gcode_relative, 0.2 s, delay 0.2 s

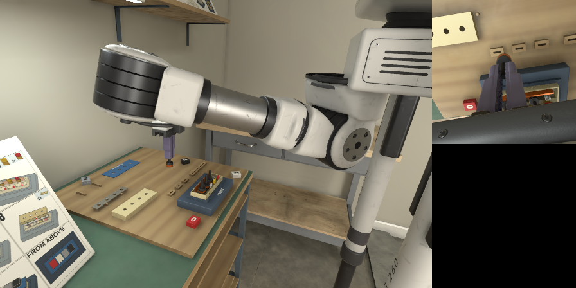R 670 -104 141, 0 1 -100, 6 -100 -1, 7. Base. Camera 276 495 450, 35 -87 -36, -92 -39 5

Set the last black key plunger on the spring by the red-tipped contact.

G91 G1 X-36.8 Y-24.8 Z2.3 A0.1 B-0.4 C-0.7 S6.2
